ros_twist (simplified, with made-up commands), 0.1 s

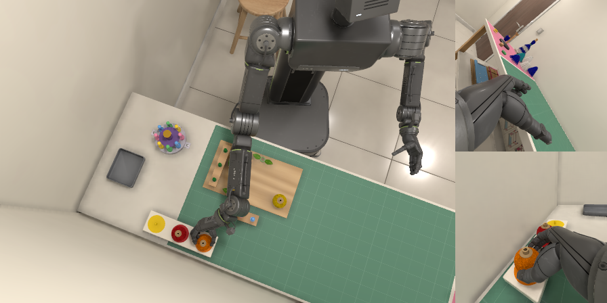R 695 -393 50, 74 -11 -66, -13 -99 2, 45, tips 12 9 105, 17 67 105, 4 67 106, -10 62 102, -23 63 92. L 382 333 77, 77 -64 10, -64 -76 8, 81, tips 13 10 103, 18 -89 104, 3 -89 105, -11 -90 102, -24 -88 86. Base. Camera 647 -285 1384, -21 -2 -98, -4 100 -2

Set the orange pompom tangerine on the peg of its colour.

right_twist: {linear: {x: 0.000, y: 0.000, z: 0.000}, angular: {x: 0.00, y: 0.00, z: 0.00}}
right_gripper: {position: 0.044}
right_thumb: {thumb_x: 0.000, thumb_y: 0.000, thumb_z: 0.000}
right_index: {index_x: 0.000, index_y: 0.000, index_z: 0.000}
right_middle: {middle_x: 0.000, middle_y: 0.000, middle_z: 0.000}
right_ring: {ring_x: 0.000, ring_y: 0.000, ring_z: 0.000}
right_little: {little_x: 0.000, little_y: 0.000, little_z: 0.000}
left_twist: {linear: {x: 0.000, y: 0.000, z: 0.000}, angular: {x: 0.00, y: 0.00, z: 0.00}}
left_gripper: {position: 0.081}
left_thumb: {thumb_x: 0.000, thumb_y: 0.000, thumb_z: 0.000}
left_index: {index_x: 0.000, index_y: 0.000, index_z: 0.000}
left_middle: {middle_x: 0.000, middle_y: 0.000, middle_z: 0.000}
left_ring: {ring_x: 0.000, ring_y: 0.000, ring_z: 0.000}
left_little: {little_x: 0.000, little_y: 0.000, little_z: 0.000}
cmd_vel: {linear: {x: 0.000, y: 0.000}, angular: {z: 0.00}}
